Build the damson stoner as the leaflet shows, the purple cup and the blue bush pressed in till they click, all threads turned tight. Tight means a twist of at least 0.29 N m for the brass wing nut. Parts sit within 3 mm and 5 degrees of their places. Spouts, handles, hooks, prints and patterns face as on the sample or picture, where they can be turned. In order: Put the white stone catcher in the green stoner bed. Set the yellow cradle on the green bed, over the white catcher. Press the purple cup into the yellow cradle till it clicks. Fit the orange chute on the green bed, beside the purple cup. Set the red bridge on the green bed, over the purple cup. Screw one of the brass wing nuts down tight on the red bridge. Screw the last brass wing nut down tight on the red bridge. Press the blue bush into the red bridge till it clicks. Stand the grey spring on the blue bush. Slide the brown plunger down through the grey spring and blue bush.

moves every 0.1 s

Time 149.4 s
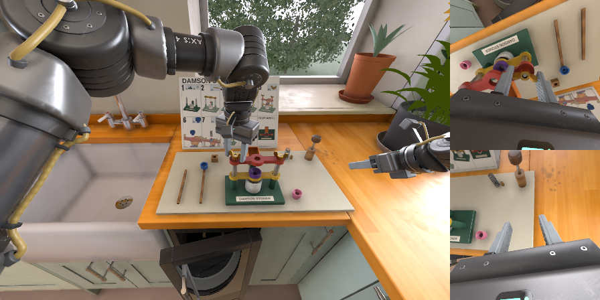C538 R609590346485574565597499523052e658542254 L509584347500600500415500552042e459506309

L499500500500498500500
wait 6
L498500500
hold
hold
L498500500500514500500
L498500500500529500500
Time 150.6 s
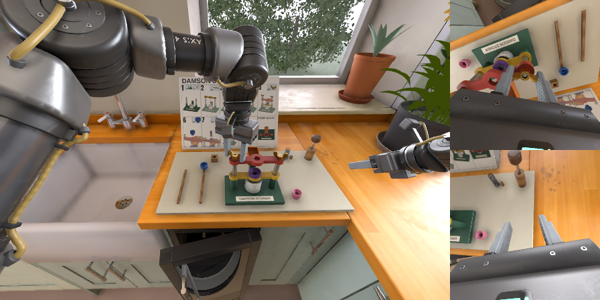C538 R608590346485574565597499523052e658542254 L509584347500600500416500554042e458506309

L498500500500546500500e502488491
L498500500500556500500
L498500500500562500500
L498500500500563501500
L498500500500563501500
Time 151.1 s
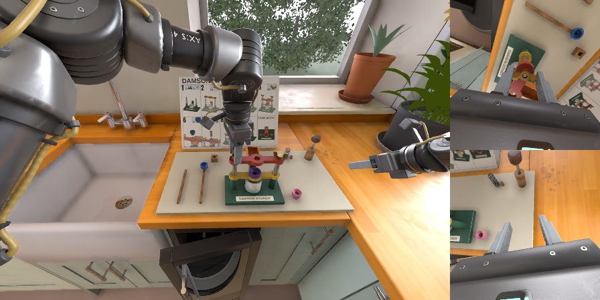C538 R608590346485574565597499523052e658542254 L509584347500600500487500599042e459500305

L498500500500564501500
L498500500500564500500
L498500500500563500500e502494495
L498500500500564500500e500498499
L498500500501564501500e500500501
